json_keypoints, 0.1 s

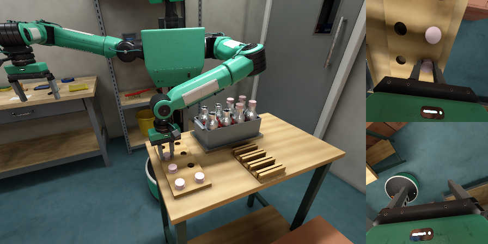R 440 -536 257, 0 0 -100, 0 -100 0, 110. L 575 -81 31, 0 0 -100, 25 -97 0, 30. Base. Camera 1114 -58 466, -88 8 -48, 11 99 -4
{"right": {"points": [440.4, -536.3, 377.1, 440.3, -471.1, 257.2, 440.1, -601.1, 257.0]}, "left": {"points": [575.0, -81.7, 150.9, 581.4, -105.8, 30.8, 568.9, -56.9, 30.9]}, "base": [0.0, 0.0, 0.000]}

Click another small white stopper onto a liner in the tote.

{"right": {"points": [440.5, -536.0, 377.2, 440.3, -471.0, 257.2, 440.2, -601.0, 257.1]}, "left": {"points": [575.0, -81.9, 154.9, 580.2, -101.4, 34.8, 570.1, -61.8, 34.9]}, "base": [-0.1, 0.0, 0.000]}
